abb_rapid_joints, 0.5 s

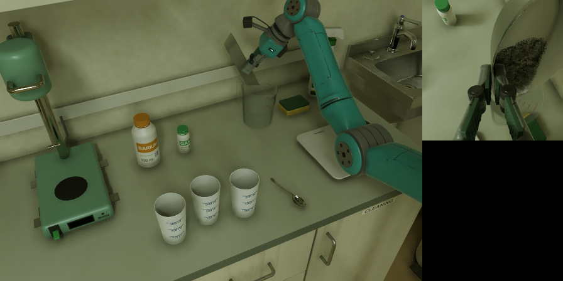R joints 50 61 65 30 -102 124, 920 -566 1097, 59 6 -80, 28 -95 13, 2. Camera 639 401 1661, 30 -70 -65, -93 -37 -3
MoveAbsJ [50.3,61.4,65.3,30.4,-102.3,124.0], vmax, fine, tool0;
g_MoveTo 2.5;

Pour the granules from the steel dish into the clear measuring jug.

MoveAbsJ [54.4,57.5,69.3,42.1,-96.3,128.8], vmax, fine, tool0;
g_MoveTo 0.0;
